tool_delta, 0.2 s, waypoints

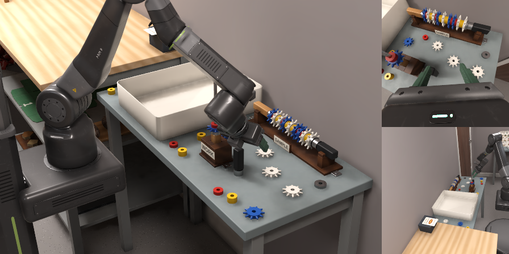R 138 856 1436, 37 75 54, 83 0 -56, 72. Base. Camera 979, -2 49 87, 100 4 0

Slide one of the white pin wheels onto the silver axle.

R492545518496500505500 B500500500
